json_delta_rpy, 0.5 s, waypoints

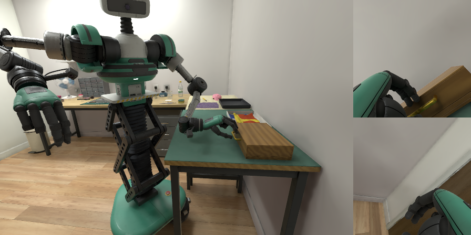R 414 -396 200, 25 2 -97, 97 9 25, 21, tips 14 29 124, 24 65 125, 7 65 126, -10 40 66, -21 39 60. L 521 197 55, 60 53 -60, -46 -38 -80, 20, tips 15 -29 125, 24 -64 126, 7 -64 126, -10 -40 66, -22 -39 59. Base. Camera 845 -413 347, -72 63 -30, 67 74 -4

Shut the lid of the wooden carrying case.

{"right": {"position": {"x": -0.1, "y": 0.1, "z": 0.2}, "rotation": {"roll": -0.1, "pitch": -0.1, "yaw": 0.1}, "thumb": {"thumb_x": 0.0, "thumb_y": -0.2, "thumb_z": 0.0}, "index": {"index_x": 0.3, "index_y": 0.4, "index_z": 0.2}, "middle": {"middle_x": 0.1, "middle_y": 0.5, "middle_z": -0.8}, "ring": {"ring_x": 0.0, "ring_y": 0.1, "ring_z": -0.4}, "little": {"little_x": 0.6, "little_y": 0.2, "little_z": 0.0}}, "left": {"position": {"x": -6.1, "y": -4.9, "z": 5.5}, "grip": 0.21, "thumb": {"thumb_x": 0.1, "thumb_y": 1.0, "thumb_z": 0.0}, "index": {"index_x": 0.2, "index_y": -0.9, "index_z": 0.0}, "middle": {"middle_x": 0.0, "middle_y": -0.9, "middle_z": 0.0}, "ring": {"ring_x": 0.0, "ring_y": 0.0, "ring_z": 0.1}, "little": {"little_x": 0.5, "little_y": 0.0, "little_z": -0.5}}, "base": {"forward": 0.0, "left": 0.1, "turn_left": 0.0}}
